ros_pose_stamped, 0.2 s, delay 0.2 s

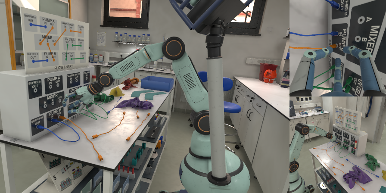R 629 150 123, 73 19 -66, 66 -44 61, 32, tips 0 -24 147, 21 12 146, -21 12 147. Base. Camera 10 928 455, 27 -93 -25, -95 -29 8
pose: {position: {x: 0.6290, y: 0.1505, z: 0.1234}, orientation: {x: 0.754, y: 0.510, z: 0.391, w: 0.139}}
gripper: {position: 0.0321}
thumb: {thumb_x: 0.0000, thumb_y: -0.0240, thumb_z: 0.1470}
index: {index_x: 0.0210, index_y: 0.0120, index_z: 0.1464}
middle: {middle_x: -0.0207, middle_y: 0.0121, middle_z: 0.1467}
base: {forward: 0.0000, left: 0.0000, turn_left: 0.000}

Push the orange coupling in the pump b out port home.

pose: {position: {x: 0.6438, y: 0.1507, z: 0.1014}, orientation: {x: 0.766, y: 0.299, z: 0.553, w: 0.130}}
gripper: {position: 0.0317}
thumb: {thumb_x: 0.0000, thumb_y: -0.0240, thumb_z: 0.1471}
index: {index_x: 0.0208, index_y: 0.0120, index_z: 0.1463}
middle: {middle_x: -0.0203, middle_y: 0.0122, middle_z: 0.1467}
base: {forward: -0.0001, left: 0.0000, turn_left: 0.000}
